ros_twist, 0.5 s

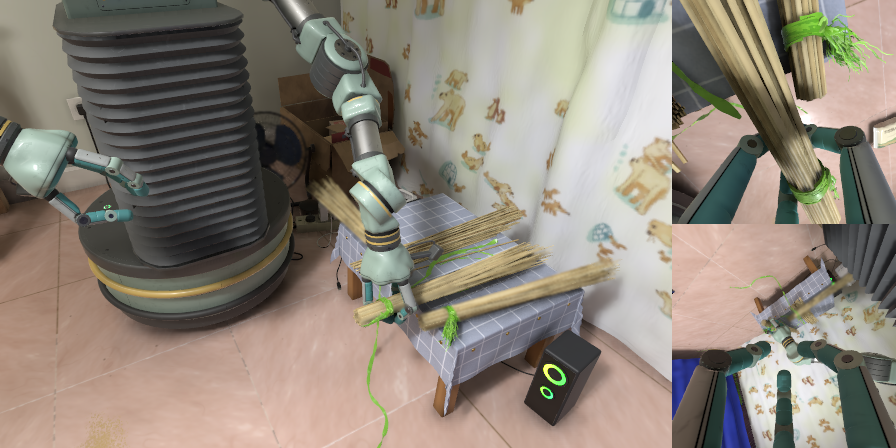R 449 -120 529, 13 76 -64, -40 63 67, 36, tips 0 -26 147, 22 13 147, -22 13 147. L 615 246 253, 23 4 -97, 96 14 24, 4, tips 0 17 141, 0 4 145, -9 2 142. Camera 1063 -102 834, -74 38 -56, 47 88 -2

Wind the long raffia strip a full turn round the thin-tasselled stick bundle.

right_twist: {linear: {x: 0.000, y: 0.000, z: 0.000}, angular: {x: 0.00, y: 0.00, z: 0.00}}
right_gripper: {position: 0.036}
right_thumb: {thumb_x: 0.000, thumb_y: 0.000, thumb_z: 0.000}
right_index: {index_x: 0.000, index_y: 0.000, index_z: 0.000}
right_middle: {middle_x: 0.000, middle_y: 0.000, middle_z: 0.000}
left_twist: {linear: {x: 0.000, y: -0.001, z: 0.000}, angular: {x: -0.01, y: 0.00, z: 0.02}}
left_gripper: {position: 0.021}
left_thumb: {thumb_x: 0.000, thumb_y: 0.000, thumb_z: 0.000}
left_index: {index_x: 0.000, index_y: 0.000, index_z: 0.000}
left_middle: {middle_x: 0.000, middle_y: 0.000, middle_z: 0.000}
